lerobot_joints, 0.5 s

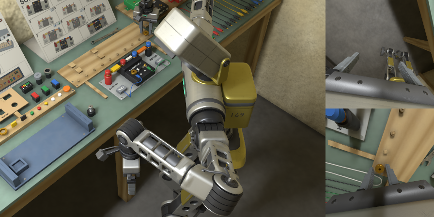R joints 42 112 -72 94 -73 61 -97, 225 -607 901, 0 1 -100, 98 -22 0, 32. L joints 1 115 23 126 -57 93 -138, 293 312 1115, 0 0 -100, 0 -100 0, 110. Torso joints 414. Base. Camera 278 1031 2279, -6 -64 -76, -100 5 4
{"right_j1.pos": 41.5, "right_j2.pos": 112.4, "right_j3.pos": -72.5, "right_j4.pos": 94.3, "right_j5.pos": -73.1, "right_j6.pos": 61.4, "right_j7.pos": -97.1, "right_grip.pos": 29, "left_j1.pos": 0.8, "left_j2.pos": 114.5, "left_j3.pos": 22.6, "left_j4.pos": 125.9, "left_j5.pos": -56.7, "left_j6.pos": 92.9, "left_j7.pos": -138.4, "left_grip.pos": 100, "t1.pos": 413.9, "forward.pos": 0.0, "left.pos": 0.0, "turn_left.pos": 0.0}

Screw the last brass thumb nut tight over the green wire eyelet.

{"right_j1.pos": 41.5, "right_j2.pos": 112.4, "right_j3.pos": -72.7, "right_j4.pos": 94.5, "right_j5.pos": -73.1, "right_j6.pos": 61.1, "right_j7.pos": -97.6, "right_grip.pos": 0, "left_j1.pos": 0.8, "left_j2.pos": 114.5, "left_j3.pos": 22.6, "left_j4.pos": 125.9, "left_j5.pos": -56.7, "left_j6.pos": 92.9, "left_j7.pos": -138.4, "left_grip.pos": 100, "t1.pos": 413.9, "forward.pos": 0.0, "left.pos": 0.0, "turn_left.pos": 0.0}
